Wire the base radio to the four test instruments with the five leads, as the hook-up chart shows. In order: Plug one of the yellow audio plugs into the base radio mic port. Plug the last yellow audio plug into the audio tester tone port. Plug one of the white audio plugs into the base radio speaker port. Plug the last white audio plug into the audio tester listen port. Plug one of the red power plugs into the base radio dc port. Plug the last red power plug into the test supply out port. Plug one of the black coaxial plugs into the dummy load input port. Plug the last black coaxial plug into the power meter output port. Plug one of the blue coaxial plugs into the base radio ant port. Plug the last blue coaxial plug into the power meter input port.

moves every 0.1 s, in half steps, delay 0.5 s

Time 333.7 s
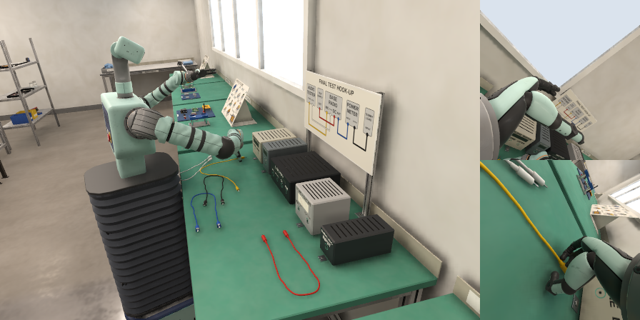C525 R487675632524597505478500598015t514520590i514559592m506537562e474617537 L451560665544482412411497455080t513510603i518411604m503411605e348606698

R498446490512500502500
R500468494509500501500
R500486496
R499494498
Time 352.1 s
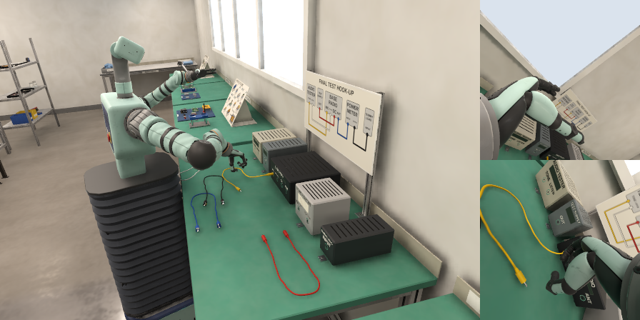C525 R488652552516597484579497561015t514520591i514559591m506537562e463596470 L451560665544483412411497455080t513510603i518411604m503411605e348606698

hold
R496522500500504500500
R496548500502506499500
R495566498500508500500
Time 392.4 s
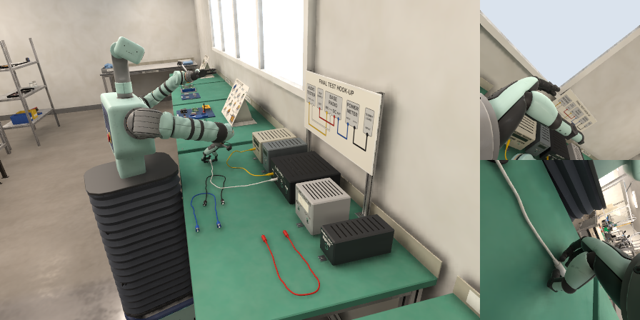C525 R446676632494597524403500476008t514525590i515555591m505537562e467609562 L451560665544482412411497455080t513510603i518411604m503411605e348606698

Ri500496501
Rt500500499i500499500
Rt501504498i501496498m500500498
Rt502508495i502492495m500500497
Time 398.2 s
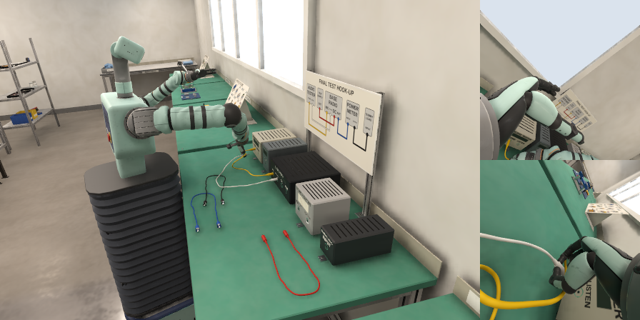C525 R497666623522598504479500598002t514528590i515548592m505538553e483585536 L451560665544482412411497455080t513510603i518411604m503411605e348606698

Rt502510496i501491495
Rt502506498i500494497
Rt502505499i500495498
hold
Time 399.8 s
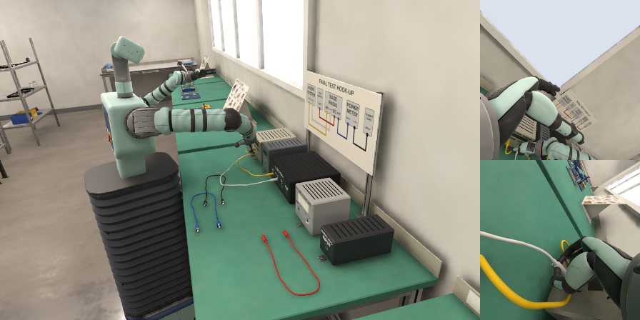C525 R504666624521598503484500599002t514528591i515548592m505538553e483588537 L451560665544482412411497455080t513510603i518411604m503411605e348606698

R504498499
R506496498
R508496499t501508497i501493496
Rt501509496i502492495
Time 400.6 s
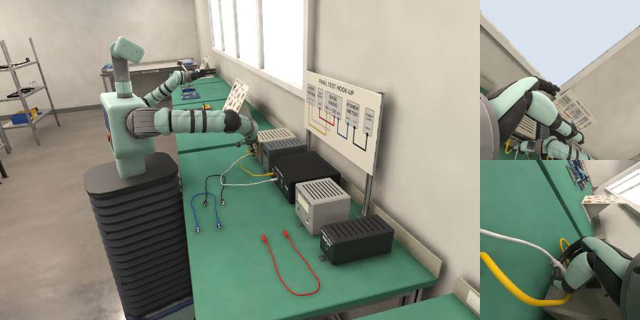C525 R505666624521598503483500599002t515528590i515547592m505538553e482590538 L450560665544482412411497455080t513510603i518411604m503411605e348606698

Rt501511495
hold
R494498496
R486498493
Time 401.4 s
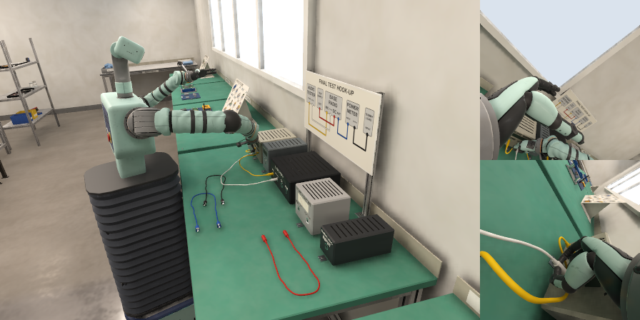C525 R506666624521598503484500599001t514529590i515548592m505538553e482590538 L451560665544482412411497455080t513510603i518411604m503411605e348606698

hold
hold
R496500501
R497502503
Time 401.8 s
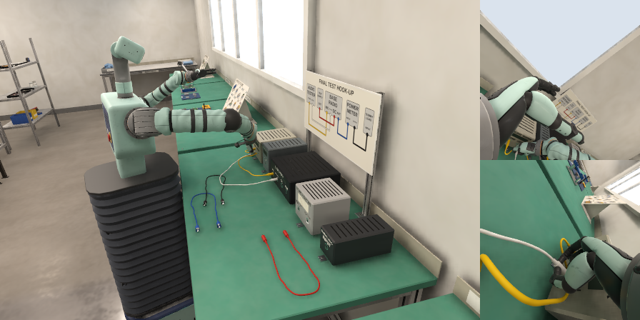C525 R504666624521598503484500599001t514529590i515548592m505538553e483589537 L451560665544482412411497455080t513510603i518411604m503411605e348606698

R499500503
R500498500
R502498499
R504498499
R504498499
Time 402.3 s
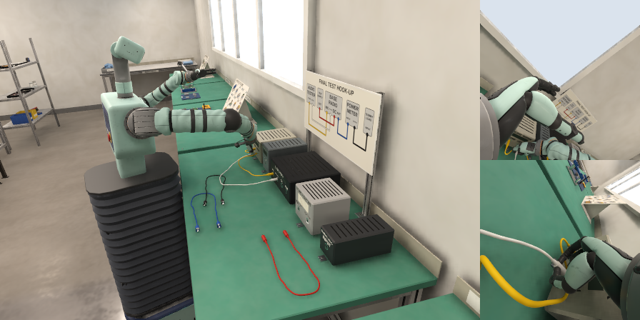C525 R504666624521598503484500599002t514528591i515548593m505538553e483589538 L451560665544482412411497455080t513510603i518411604m503411605e348606698

R502496499
R502496499
R504496499
R506496500t501507497i502493496
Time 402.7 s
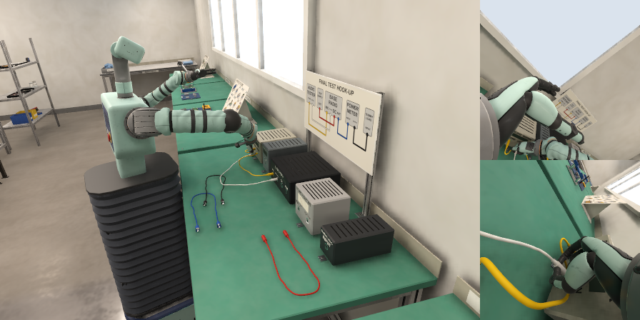C525 R504667625521598503484500599002t514528591i515548593m505538553e482590538 L451560665544482412411497455080t513510603i518411604m503411605e348606698

R508498499t501508496i502492495
R507498497t501510496i502491495
Rt500511495i501490494
Rt500512495i501489494
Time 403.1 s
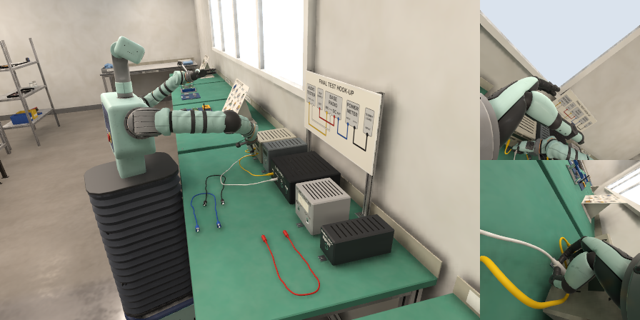C525 R505667625521598503483500599002t515528591i515548592m505538553e482591538 L451560665544482412411497455080t513510603i518411604m503411605e348606698

Rt500512494
hold
hold
hold
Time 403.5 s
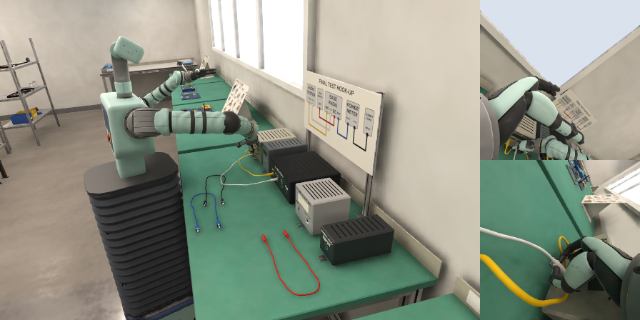C525 R506667625521598503483500599001t516529590i517547592m505538553e482592539 L450560665544482412411497455080t513510603i518411604m503411605e348606698

R498496494
R491496493
R489498494
Rt501508496i502491495
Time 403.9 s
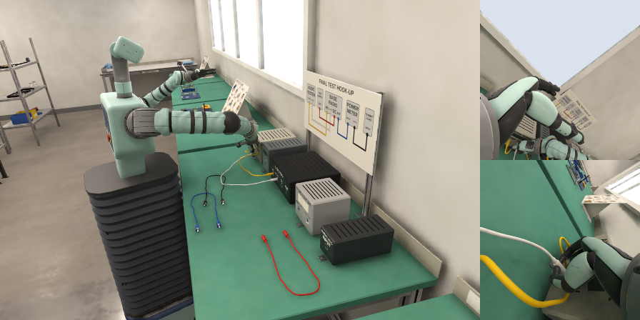C525 R505667625521598503483500599001t516529590i515548592m505538553e482592539 L450560665544482412411497455080t513510603i518411604m503411605e348606698

R494496496t500505498i501494497
hold
hold
hold
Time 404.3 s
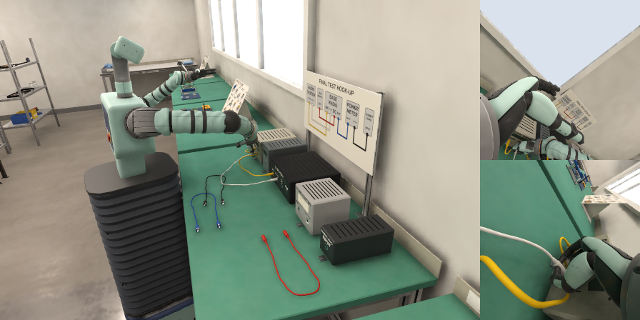C525 R505667625521598503484500599001t515529590i515548592m505538553e482590538 L451560665544482412411497455080t513510603i518411604m503411605e348606698

R500494494498494501500
R501490491500486500500
R502490493
R502492495
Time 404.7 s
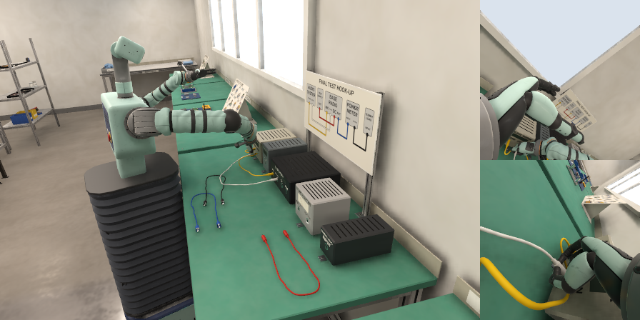C525 R504667625521598503484500599002t515528590i515548592m505538553e482590538 L451560665544482412411497455080t513510603i518411604m503411605e348606698

R503496497
R504498499
R504498500
hold
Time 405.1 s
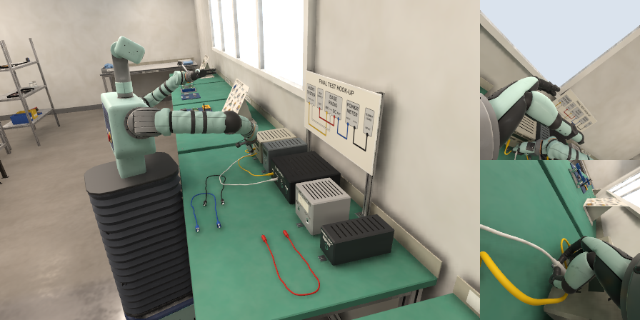C525 R504666624521598504478500597002t515528590i515548592m505538553e483592536 L451560665544482412411497455080t513510603i518411604m503411605e348606698

R504496499
R504496499
R504496499
R504496499
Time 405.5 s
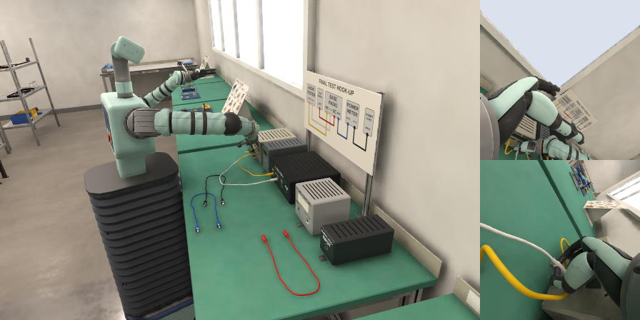C525 R505666624521598505477500597002t515528590i515548592m505538553e482592536 L451560665544482412411497455080t513510603i518411604m503411605e348606698

R504496499t501507497i502493496
Rt501508496i502492495
Rt501510496i502491495
Rt501511495i501490494
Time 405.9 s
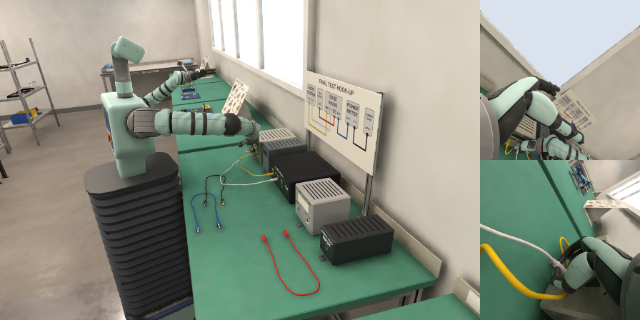C525 R506666624521598505478500597002t514528590i515548592m505538553e482593537 L451560665544482412411497455080t513510603i518411604m503411605e348606698

R501498497t501513493i501487492
R503498497t502519490i502483488
R506500498t502519489i502482487
R507498497i503482487
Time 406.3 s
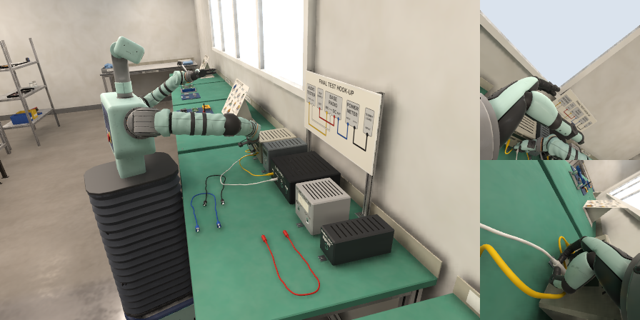C525 R506665624521598505477500597001t515528590i517547592m505538553e482593537 L451560665544482412411497455080t513510603i518411604m503411605e348606698

R509496494
R509494496
R511494500
R512496502
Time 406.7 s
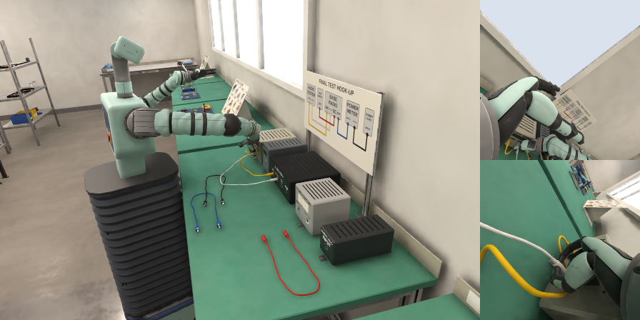C525 R507666624521598505477500597000t515530590i516548592m505538553e482594537 L451560665544482412411497455080t513510603i518411604m503411605e348606698

R512498502
R513500499500500500500
R513498495
R515496494
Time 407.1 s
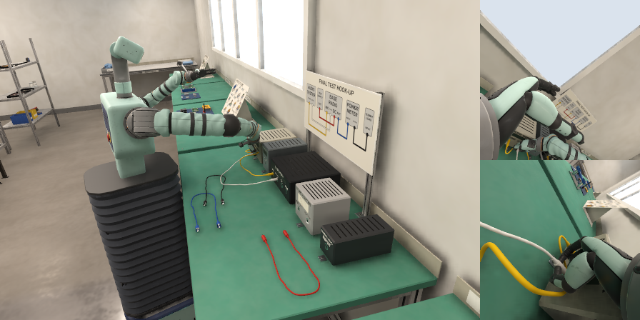C525 R507665624521598505477500597000t515530589i516548592m505538553e482594537 L450560665544482412411497455080t513510603i518411604m503411605e348606698

R517496493
R517494495
R518494497
R519494499
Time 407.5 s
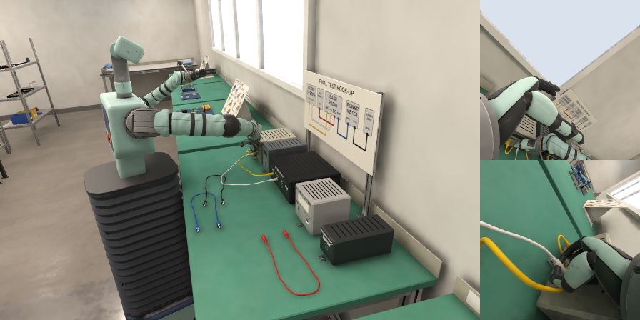C525 R508666625521598504477500597000t516530590i516548592m505538553e482595538 L450560665544482412411497455080t513510603i518411604m503411605e348606698

R520496501
R521498498
R522498496
R519496495
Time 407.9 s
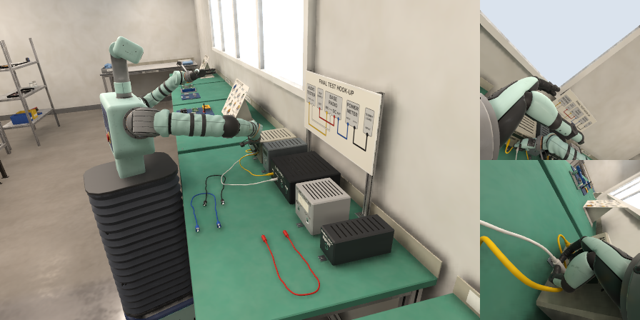C525 R508666625521598504476501597000t517530589i516548592m505538553e481596538 L450560665544482412411497455080t513510603i518411604m503411605e348606698

hold
R517496495
hold
hold
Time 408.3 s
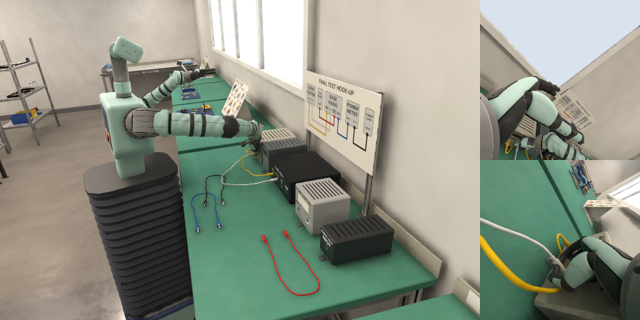C525 R509666625521598505476500597000t518530589i516548592m505538553e481597539 L450560665544482412411497455080t513510603i518411604m503411605e348606698

R512496491
R509496490e503490497
R509496490
R513494490
R514492492
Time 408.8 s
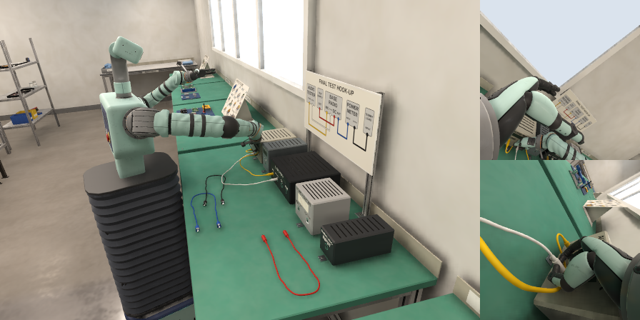C525 R509666625521598505476500597000t518530589i516548592m505538553e481597539 L450560665544482412411497455080t513510603i518411604m503411605e348606698

R515492494
R517494495
R518496497
R520496496
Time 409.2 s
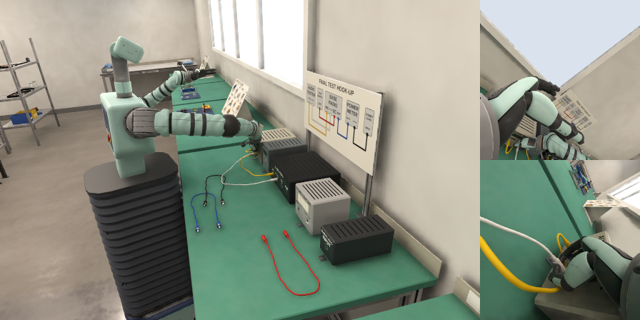C525 R509666625521598504477501597000t518531589i516549592m505538553e482595539 L451560666544482412411497455080t513510603i518411604m503411605e348606698

R521498494
R521496494
hold
hold
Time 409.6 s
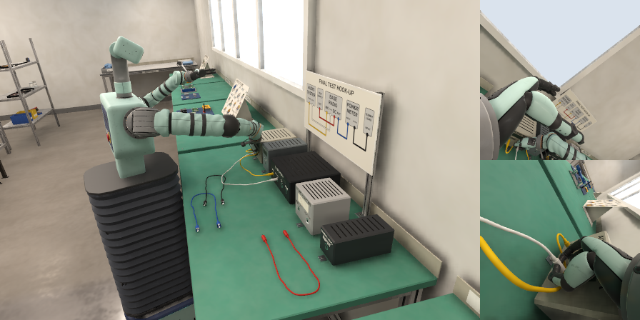C525 R509666625521598504476501597000t518531590i516549592m505538553e481596539 L450560665544482412411497455080t513510603i518411604m503411605e348606698

R519494495
hold
hold
R509494494
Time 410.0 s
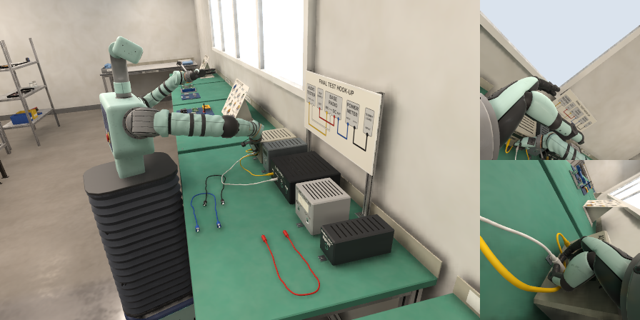C525 R510666625521598505476501597000t519531589i516549592m505538553e481596539 L450560665544482412411497455080t513510603i518411604m503411605e348606698

R500494494
R497494493
R494494491
R493494492
R493494492
hold
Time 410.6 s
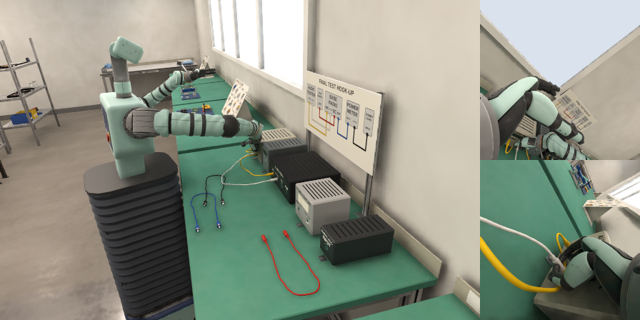C525 R509666625521598504477501597000t518531590i515549593m505538553e481595539 L451560665544482412411497455080t513510603i518411604m503411605e348606698

hold
R505494496
R510494498
R509494496
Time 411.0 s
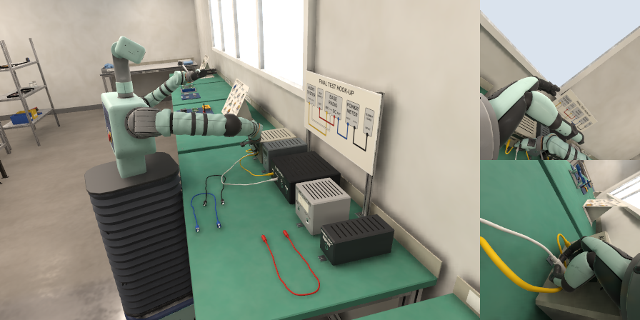C525 R508666625521598504477500597000t516531590i515549593m505538553e482594538 L451560666544482412411497455080t513510603i518411604m503411605e348606698

hold
R504496494t499511493i503486490m500499502
R502496495t498499499i501499497m500498506
R502494495t497490501i499509499m500500507
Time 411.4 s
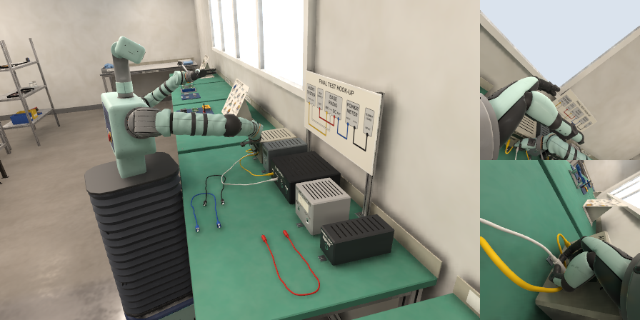C525 R509666625520598504477501597000t517531590i515549593m505538553e482595538 L450560665544482412411497455080t513510603i518411604m503411605e348606698

Rt497488502i499510499m500500508
Rt497487502i498510499
R496494495t498491500i499505499
R497482497t498494500i499501500
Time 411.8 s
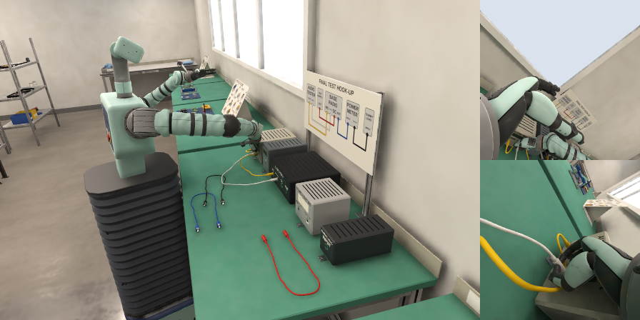C525 R509666625521598504477501597000t517531589i515549593m505537555e482595538 L451560665544482412411497455080t513510603i518411604m503411605e348606698

R499466496t500498499i500499500
R497448493503500497500t501508498i501493498m500500498e509460484
R496434489506500493500t501501500i500499500m500499500e510448477
R493436488515500494500t500503499i500497499
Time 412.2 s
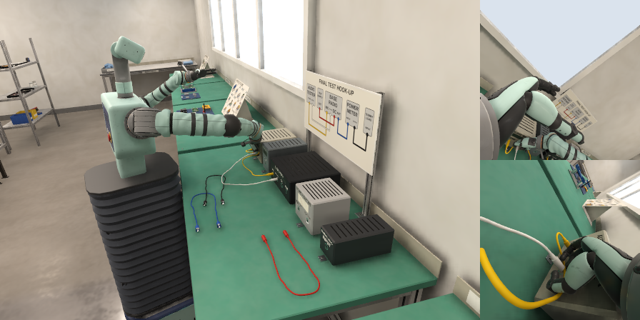C525 R509665625521598504477500597017t514519591i514560591m505537562e482594538 L451560665544482412411497455080t513510603i518411604m503411605e348606698

R492446486521500494500t500498501i500503501m500500501
R493460488520500496500i500502501
R494470491514500499500
R497482493508500499500
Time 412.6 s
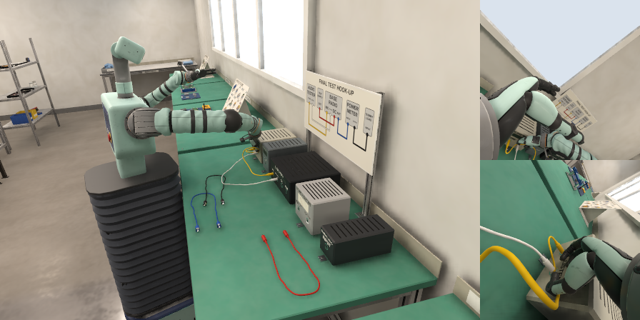C525 R509655624523597507477499597012t514522590i515556590m505537561e484586534 L451560665544482412410497456080t513510603i518411604m503411605e348606698

R499490496
hold
R497496497
R497496497
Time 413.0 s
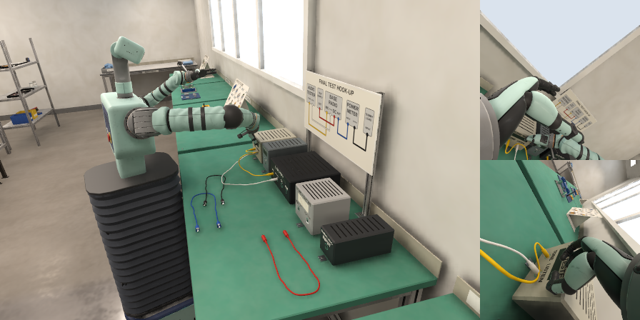C525 R508646622527594520477486596015t514520590i514559591m505537562e485582526 L451560665544482412411497455080t513510603i518411604m503411605e348606698

hold
hold
hold
hold
hold
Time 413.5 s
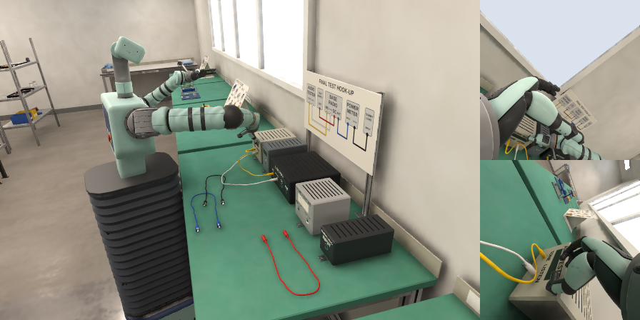C525 R508645622527594521477485596015t514520591i514559592m505537562e485582525 L451560665544482412411497455080t513510603i518411604m503411605e348606698

R497496499
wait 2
R496512501492500501500
R495530504482498503500
R495548509480496504500
R494560511482496503500
R497560508488496503500e490538540
R500550504496496501500
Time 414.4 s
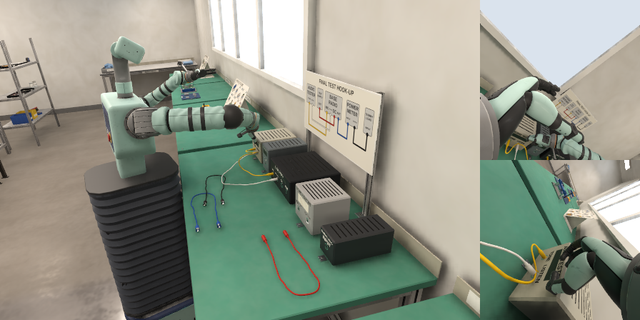C525 R508646622527594520477486596015t514520591i514559592m505537562e485582526 L451560665544482412411497455080t513510603i518411604m503411605e348606698

R500538500500496500500
R501526497
R501512497t500501500
hold
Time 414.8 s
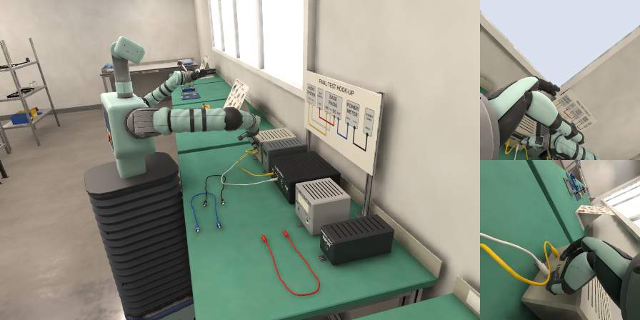C525 R507657624523597507475499597015t514520591i514559592m505537562e483589535 L451560665544482412411497455080t513510603i518411604m503411605e348606698

hold
Rt500503500i500497500
Rt500505500i500495500
hold
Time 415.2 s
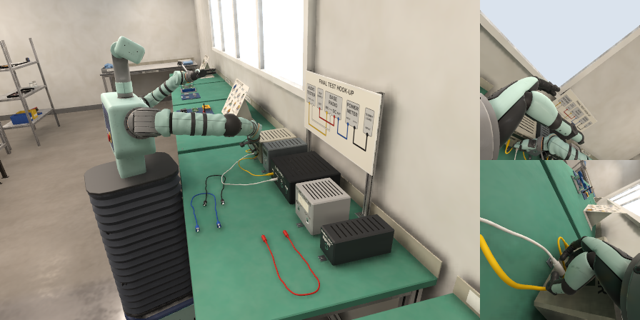C525 R507666625523597507473500596015t514520591i514559592m505537562e482595537 L451560665544482412411497455080t513510603i518411604m503411605e348606698

Ri500495500
Ri501495500
Rt501502500i501495500
Ri501495500
Rt500503500i500500499
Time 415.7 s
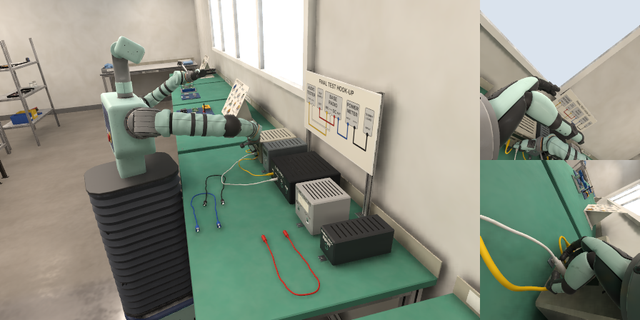C525 R507666625523597507473500596011t514522591i514556592m505537562e482594537 L451560665544482412411497455080t513510603i518411604m503411605e348606698

Rt500503500
Rt500503500
Rt500504500
hold
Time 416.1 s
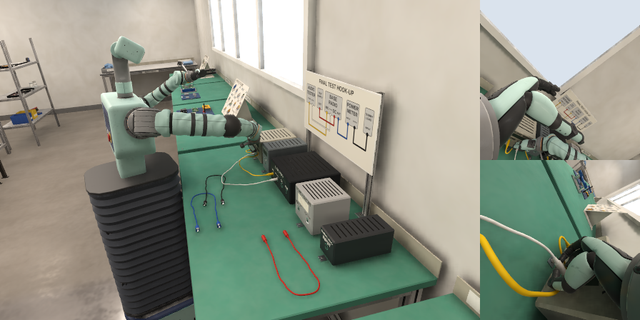C525 R507666625523597507473500596006t515525591i515551592m505537562e482594537 L451560665544482412411497455080t513510603i518411604m503411605e348606698

Rt500501500
Rt501505496i501494497m500500499
Rt501512492i502487493m500500497
Rt502517488i503483489
Rt502516490i503484491m500500497
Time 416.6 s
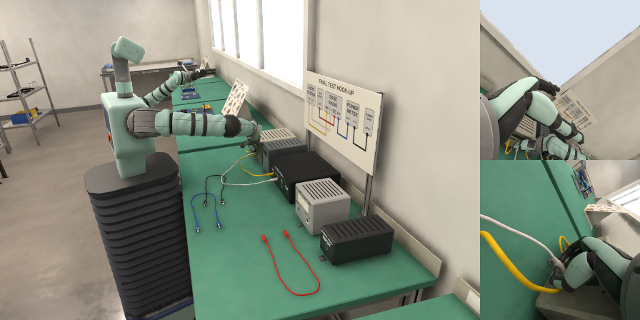C525 R508666625523597507473500596002t515529591i515552591m505537562e482594537 L451560665544482412411497455080t513510603i518411604m503411605e348606698

R500498496m500500497
R502498495t502516490
R505496496i503484490m500500497
R507494495t502516490
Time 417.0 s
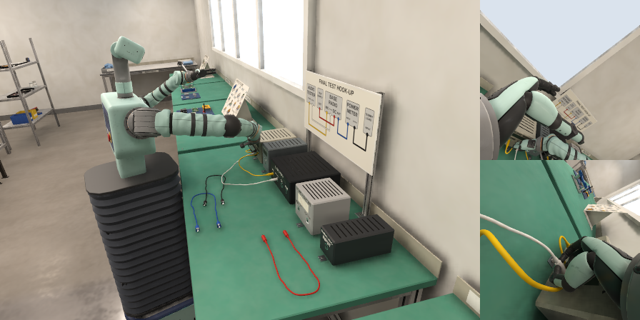C525 R508666625523597507473500596000t515531590i515550590m505537561e482595537 L451560665544482412411497455080t513510603i518411604m503411605e348606698

R507494497
R511494500m500500498
R511494500
R513496499
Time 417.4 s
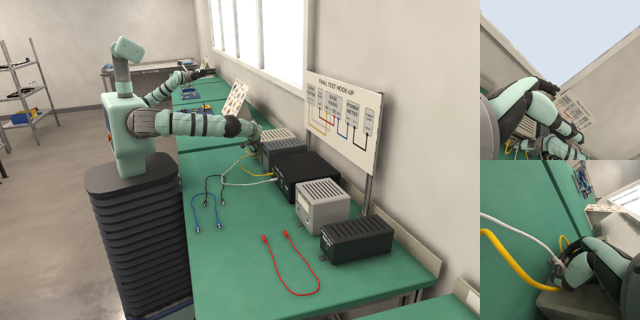C525 R508666625523597507473500596000t515532589i516550591m505537557e482595537 L451560665544482412411497455080t513510603i518411604m503411605e348606698

R514498499m500501498
R516500498
R516498496
R517494495
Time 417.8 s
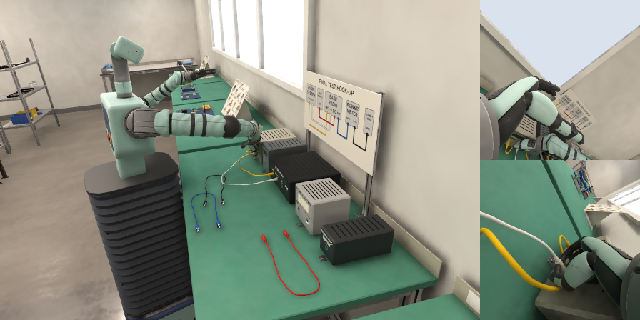C525 R508666625523597507472500596000t516532589i515550591m505537555e481596538 L450560665544482412411497455080t513510603i518411604m503411605e348606698

R518494497
R519494499
R520494501
R520496501
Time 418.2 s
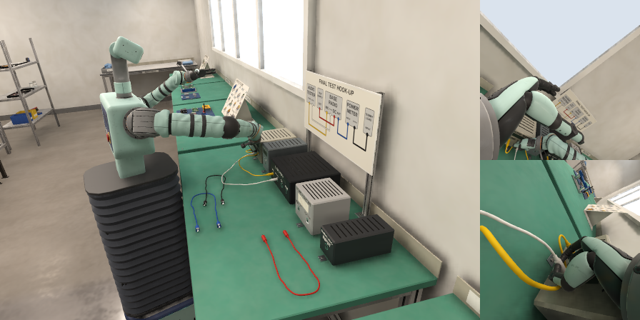C525 R509666625523597507472500596000t518532589i515550591m505538553e481597538 L450560665544482412411497455080t513510603i518411604m503411605e348606698

hold
R518496497
hold
hold
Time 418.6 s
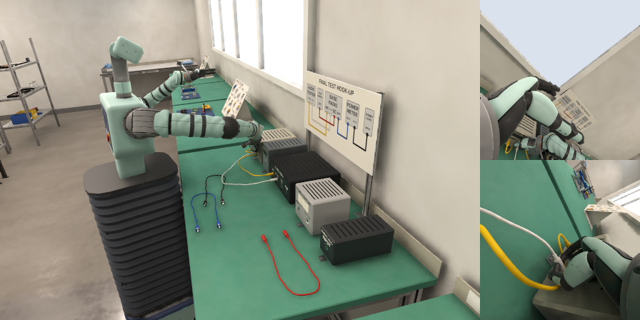C525 R509666625523597507472500596000t519532589i515550591m505538553e481597539 L450560665544482412411497455080t513510603i518411604m503411605e348606698

R518496497
hold
R516496498
R507496497
R499496496
R496496495
